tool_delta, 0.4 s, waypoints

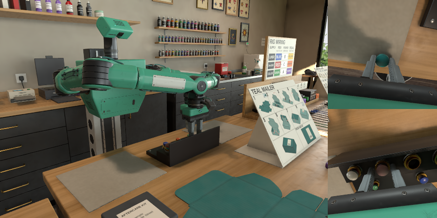R 125 323 863, 0 100 0, -77 0 -64, 37. L 135 367 1115, 0 100 -1, -77 -1 -64, 29. Base. Camera 1250, 0 24 97, 100 2 0

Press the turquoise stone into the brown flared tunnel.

R493538467501500499540 L520524459499500500471 B500500500
